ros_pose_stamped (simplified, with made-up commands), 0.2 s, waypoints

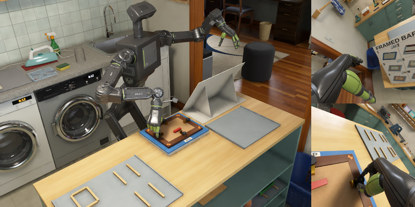R 402 -419 63, 0 -1 -100, 36 -93 0, 11, tips 14 29 124, 15 66 126, 6 45 63, -10 43 56, -22 42 51. L 507 338 331, 0 0 -100, -100 0 0, 96, tips 15 12 123, 21 -106 124, 4 -106 125, -13 -107 122, -28 -104 102. Base. Camera 1163 -1570 1061, -48 72 -50, 85 52 -6
right_pose: {position: {x: 0.4022, y: -0.4195, z: 0.0628}, orientation: {x: 0.983, y: 0.182, z: -0.003, w: 0.003}}
right_gripper: {position: 0.0115}
right_thumb: {thumb_x: 0.0145, thumb_y: 0.0288, thumb_z: 0.1241}
right_index: {index_x: 0.0149, index_y: 0.0658, index_z: 0.1259}
right_middle: {middle_x: 0.0064, middle_y: 0.0448, middle_z: 0.0627}
right_ring: {ring_x: -0.0104, ring_y: 0.0427, ring_z: 0.0557}
right_little: {little_x: -0.0222, little_y: 0.0423, little_z: 0.0508}
left_pose: {position: {x: 0.5075, y: 0.3383, z: 0.3308}, orientation: {x: 0.707, y: -0.707, z: 0.000, w: 0.001}}
left_gripper: {position: 0.0960}
left_thumb: {thumb_x: 0.0150, thumb_y: 0.0120, thumb_z: 0.1231}
left_index: {index_x: 0.0211, index_y: -0.1056, index_z: 0.1242}
left_middle: {middle_x: 0.0040, middle_y: -0.1062, middle_z: 0.1253}
left_ring: {ring_x: -0.0126, ring_y: -0.1069, ring_z: 0.1215}
left_little: {little_x: -0.0281, little_y: -0.1044, little_z: 0.1022}
base: {forward: 0.0000, left: 0.0000, turn_left: 0.000}

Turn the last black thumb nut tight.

right_pose: {position: {x: 0.4030, y: -0.4198, z: 0.0788}, orientation: {x: 0.966, y: 0.259, z: -0.003, w: 0.003}}
right_gripper: {position: 0.0292}
right_thumb: {thumb_x: 0.0135, thumb_y: 0.0128, thumb_z: 0.1241}
right_index: {index_x: 0.0149, index_y: 0.0818, index_z: 0.1249}
right_middle: {middle_x: 0.0064, middle_y: 0.0438, middle_z: 0.0677}
right_ring: {ring_x: -0.0104, ring_y: 0.0417, ring_z: 0.0597}
right_little: {little_x: -0.0212, little_y: 0.0403, little_z: 0.0538}
left_pose: {position: {x: 0.5078, y: 0.3383, z: 0.3307}, orientation: {x: 0.707, y: -0.707, z: 0.000, w: 0.001}}
